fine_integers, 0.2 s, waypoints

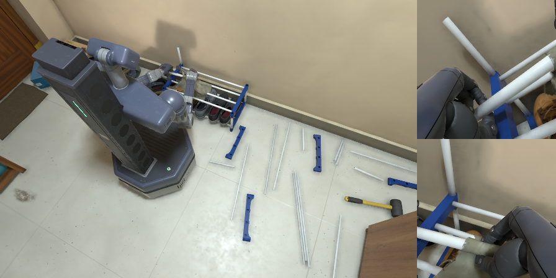R 583 65 259, -1 50 -87, 100 2 1, 0, tips 15 36 124, 21 53 126, 4 48 124, -12 47 121, -27 49 110. L 583 204 246, 39 1 -92, -92 -6 -39, 0, tips 19 -39 107, 20 -49 107, 6 -45 62, -10 -42 57, -22 -41 52. Base. Camera -406 -697 1586, 40 26 -88, 46 -89 -5
58251,6538,25936,-19029,-19490,-5160,0,1549,3593,12376,2076,5299,12637,446,4756,12352,-1240,4716,12094,-2722,4895,10954,58281,20441,24551,-20626,19456,-4116,0,1909,-3911,10750,1953,-4880,10735,636,-4527,6173,-987,-4240,5677,-2184,-4109,5172,0,0,0

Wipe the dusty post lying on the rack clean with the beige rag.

58278,6481,25953,-19025,-19494,-5167,44,1588,4823,11977,1991,4131,12177,450,4688,12319,-1202,4657,12106,-2750,4915,10946,58235,20925,24563,-20644,19474,-4137,0,1920,-5332,9885,2173,-4014,10091,634,-4448,6555,-995,-4199,5775,-2075,-4042,5341,9,3,-1
